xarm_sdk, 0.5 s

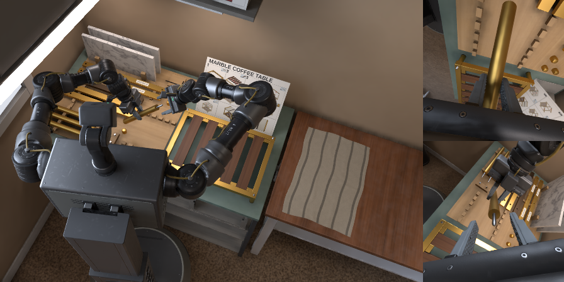R 512 -79 352, 12 63 -77, 80 40 45, 58. L 534 33 218, -8 -41 -91, 98 -19 0, 25. Base. Camera -477 -314 1849, 49 1 -87, 11 -99 5
right.set_servo_cartesian([512.2, -78.8, 351.9, 149.7, -27.0, 131.7])
right.set_gripper_position(450)
left.set_servo_cartesian([534.3, 32.7, 218.1, -179.7, 24.5, 79.0])
left.set_gripper_position(195)
base.move(0.0, 0.0, 0.0)

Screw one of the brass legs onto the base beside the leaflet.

right.set_servo_cartesian([517.7, -54.8, 319.1, 149.5, -27.2, 131.7])
right.set_gripper_position(338)
left.set_servo_cartesian([534.1, 30.1, 219.0, -179.7, 24.3, 79.0])
left.set_gripper_position(2)
